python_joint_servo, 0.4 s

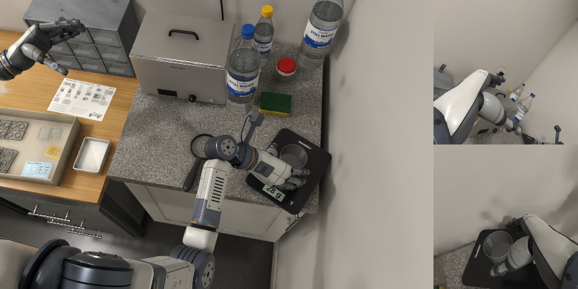R joints 10 19 3 90 143 89 -44, 437 -466 80, 57 -44 -69, -61 -79 1, 95, tips 15 -8 124, 21 102 125, 4 102 126, -13 101 122, -28 101 104. L joints 26 13 6 82 98 -63 2, 532 87 295, -2 -100 -5, -95 3 -30, 96, tips 15 12 123, 21 -106 124, 4 -106 125, -13 -107 122, -28 -104 102. Torso joints 692. Camera 79 -334 846, 43 7 -90, 17 -99 0
right.servo_j([0.169, 0.331, 0.044, 1.573, 2.490, 1.549, -0.762])
right.gripper.move(0.095)
right.move_thumb(0.015, -0.008, 0.124)
right.move_index(0.021, 0.102, 0.125)
right.move_middle(0.004, 0.102, 0.126)
right.move_ring(-0.013, 0.101, 0.122)
right.move_little(-0.028, 0.101, 0.104)
left.servo_j([0.447, 0.226, 0.104, 1.435, 1.718, -1.092, 0.030])
left.gripper.move(0.096)
left.move_thumb(0.015, 0.012, 0.123)
left.move_index(0.021, -0.106, 0.124)
left.move_middle(0.004, -0.106, 0.125)
left.move_ring(-0.013, -0.107, 0.122)
left.move_little(-0.028, -0.104, 0.102)
torso.move(0.692)

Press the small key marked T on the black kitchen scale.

right.servo_j([0.096, 0.270, 0.091, 1.808, 2.433, 1.654, -0.887])
right.gripper.move(0.094)
right.move_thumb(0.015, -0.009, 0.125)
right.move_index(0.021, 0.101, 0.125)
right.move_ring(-0.013, 0.102, 0.122)
right.move_little(-0.028, 0.100, 0.105)
left.servo_j([0.448, 0.227, 0.104, 1.437, 1.717, -1.091, 0.034])
